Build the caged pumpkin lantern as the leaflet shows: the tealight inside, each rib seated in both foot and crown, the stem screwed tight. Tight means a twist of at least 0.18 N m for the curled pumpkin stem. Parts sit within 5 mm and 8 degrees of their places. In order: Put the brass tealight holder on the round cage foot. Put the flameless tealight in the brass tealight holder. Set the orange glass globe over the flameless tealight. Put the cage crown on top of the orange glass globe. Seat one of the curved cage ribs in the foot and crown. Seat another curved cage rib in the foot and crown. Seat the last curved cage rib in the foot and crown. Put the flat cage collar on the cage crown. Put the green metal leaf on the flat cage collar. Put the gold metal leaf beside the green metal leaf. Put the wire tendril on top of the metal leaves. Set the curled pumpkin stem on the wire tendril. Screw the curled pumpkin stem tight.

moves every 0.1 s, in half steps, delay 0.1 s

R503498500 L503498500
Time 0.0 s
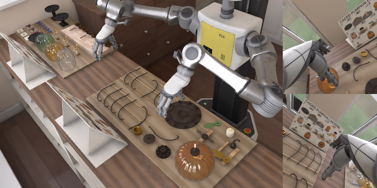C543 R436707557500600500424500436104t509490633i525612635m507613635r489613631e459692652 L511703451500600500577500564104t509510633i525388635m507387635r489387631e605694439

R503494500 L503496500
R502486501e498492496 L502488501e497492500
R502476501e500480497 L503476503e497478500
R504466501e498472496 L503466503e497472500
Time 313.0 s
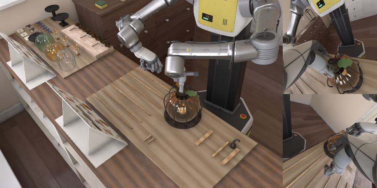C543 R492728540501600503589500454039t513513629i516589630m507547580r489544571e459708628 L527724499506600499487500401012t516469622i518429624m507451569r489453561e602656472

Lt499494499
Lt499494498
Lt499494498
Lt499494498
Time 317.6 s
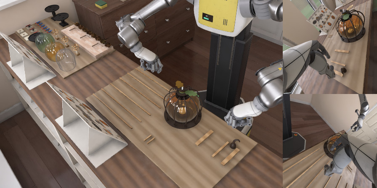C543 R493728540501600503589500454039t513513629i516589630m507547580r489544571e459708628 L580735444500600500600500492016t516472623i518426624m507453580r489457571e675647478

hold
L498498504
hold
L498496504
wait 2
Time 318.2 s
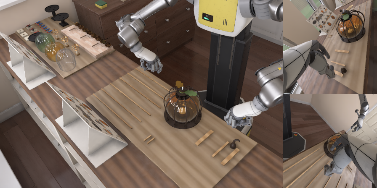C543 R493728540501600503589500454039t513513629i516589630m507547580r489544571e459708628 L580735444500600500600500492016t516472623i518426624m507453580r489457571e675647478

hold
Lt499503503i499495505m499500505
Lt497513510i501483511m498495524
Lt495527512i504471512m498470547
Lt494531507i504470505m499443548
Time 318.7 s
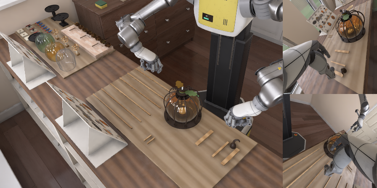C543 R493728540501600503589500454039t513513629i516589630m507547580r489544571e459708628 L580735444500600500600500492030t514480629i518414633m505453595r489457571e675647478

Lt496525501i506481500m501445530
Li505491498m501461509
Lt499506499m502482501
Lm501492500
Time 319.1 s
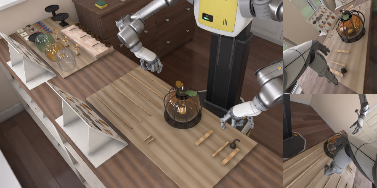C543 R493728540501600503589500454039t513513629i516589630m507547580r489544571e459708628 L580735444500600500600500492102t509509633i525389635m506392636r489457571e675647478

hold
Rt499498501i501504502m499500504
Rt498491505i504512506m499503523
Rt497484505i505517506m498526545
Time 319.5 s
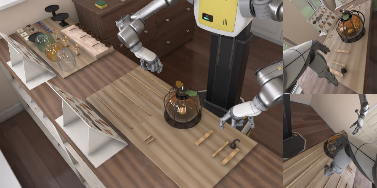C543 R493728540501600503589500454041t513511629i516591631m507547583r489544571e459708628 L580735444500600500600500492104t509510633i526388635m507387636r489457571e675647478

Rt497481503i508517503m500551547
Ri506509500m499560531
Rt499493499i504505499m502537510
Rm501521501
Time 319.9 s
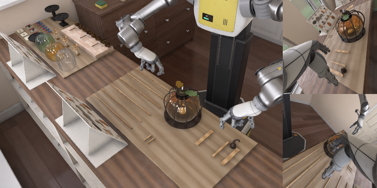C543 R493728540501600503589500454098t509491633i524610636m505601635r489544571e459708628 L580735444500600500600500492104t509510633i526388635m507387636r489457571e675647478

hold
hold
hold
L501490504497496497500t501496501i500504501m500502500
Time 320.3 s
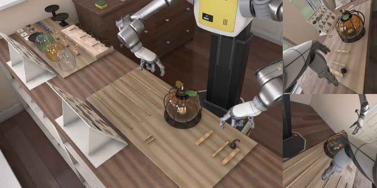C543 R493728540501600503589500454104t509490633i525612635m506613635r489544571e459708628 L580735444500600500600500492104t509510633i526388635m507387636r489457571e675647478

L501486504498490494500t501493501i500508501m500505500e496482501
L504496505495482488500t502490501i500511501m500508500
L504516505493474485500t502489500i500511500m500510500
L497534500494470490500t502490500i500510500m500511500
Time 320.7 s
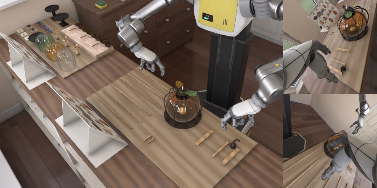C543 R493728540501600503589500454104t509490633i525612635m506613635r489544571e459708628 L581735444507600497600493503089t510501634i525398636m507394635r489457571e674644478

L492544496496468495500t502491500i500510500m500511500
L493544498498462504500t502491500i500511500m500511500
L498540501500456513500t502490500i500511500m500511500
L504544505500458516500t502490500i500510500m500511500
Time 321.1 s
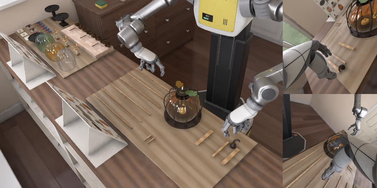C543 R492728540501600503589500454104t509490633i525612635m506613635r489544571e459708628 L580744443509600498595492529064t512490634i525411636m507407636r489457571e673648476

L506550508499464514500t501491500i500504500m500506500
L505546506499478508500t500497500i500504500m500505500
L503536503500490506500t500498500m500504500
L500520503i500503500m500502500
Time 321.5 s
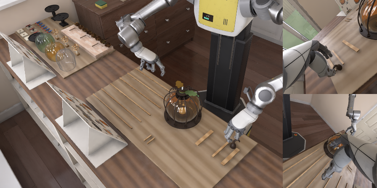C543 R493728540501600503589500454104t509490633i525612635m506613635r489544571e459708628 L580753444501600500587499549047t513481634i525418636m507416636r489457571e677660477

Lt500492499i500505499m500504499r500500498
Lt500498500i500499500m500501500r500500501
Li500498500r500500501
Li500497500r500500501
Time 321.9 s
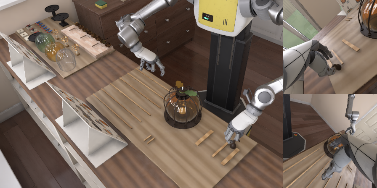C543 R493728540501600503589500454104t509490633i525612635m506613635r489544571e459708628 L580755444500600500586500550040t514477634i525421635m507420635r489457571e678663478

Le500514500
Re500500497 Lt500501500e510532505
Le516544510
Le515552511
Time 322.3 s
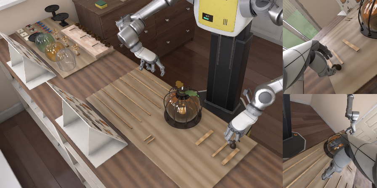C543 R492728540501600503589500454104t509490633i525612635m506613635r489544571e459708628 L580755444500600500586500550043t514479634i525419635m507419635r489457571e679666478

Le512552511
Le510552512
Le509556514
Le506564516
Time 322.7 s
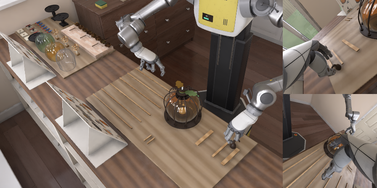C543 R493728540501600503589500454104t509490633i525612635m506613635r489544571e459708628 L580755444500600500587500550043t514479634i525419635m507419636r489457571e683677481

Le503570519
Le500574521
Le495574522
Le493550514
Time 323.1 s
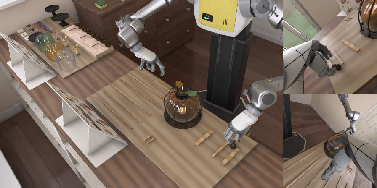C543 R493728540501600503589500454104t509490633i525612635m506613635r489544571e459708628 L580755444500600500586500550043t514479634i525419635m507419636r489457571e685691486

hold
hold
hold
hold
L500504503
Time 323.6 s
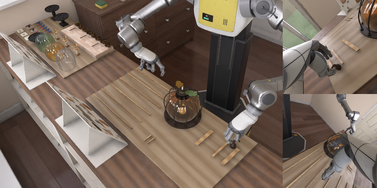C543 R493728540501600503589500454104t509490633i525612635m506613635r489544571e459708628 L580755444500600500586500550043t514479634i525419635m507419636r489457571e685697488

L500512503
L500524503
L501532502
L501536502
